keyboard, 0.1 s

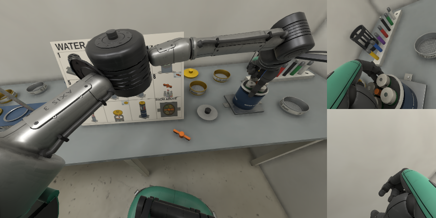R 175 -301 260, 13 82 56, 19 -58 79, 17, tips 15 24 124, 15 70 126, 6 43 74, -10 40 66, -22 39 60. L 328 288 323, 2 100 3, -65 4 -76, 77, tips 15 0 124, 24 -92 125, 6 -92 124, -10 -40 65, -21 -39 58. Base. Head 13 38. Camera 387, -4 78 62, 100 5 0

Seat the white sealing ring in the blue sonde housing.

L> x15 thumb 0 5 1 index 0 -3 0 middle 0 -2 1 ring 0 -1 -2 little 0 0 -2
